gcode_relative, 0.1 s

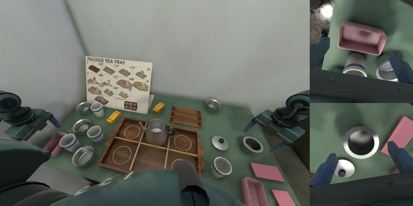R 440 -345 99, 0 0 -100, -74 -67 0, 92. L 242 523 91, 0 0 -100, 99 14 0, 109. Base. Camera 110 19 526, 71 17 -69, 24 -97 0

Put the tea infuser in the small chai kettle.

T1 G91 G1 X0.1 Y-0.5 Z-6.5
